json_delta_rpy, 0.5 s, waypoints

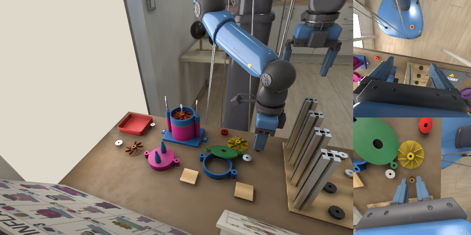R 369 85 35, 0 -1 -100, -100 1 0, 24. L 213 171 215, 0 0 -100, 0 100 0, 94. Base. Camera 830 22 462, -73 -33 -60, -36 93 -8

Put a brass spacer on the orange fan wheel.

{"right": {"position": {"x": -0.2, "y": -0.5, "z": -21.0}, "rotation": {"roll": 0.1, "pitch": 0.0, "yaw": 0.0}}, "left": {"position": {"x": -0.1, "y": -0.1, "z": 0.0}}, "base": {"forward": 0.1, "left": 0.1, "turn_left": 0.0}}
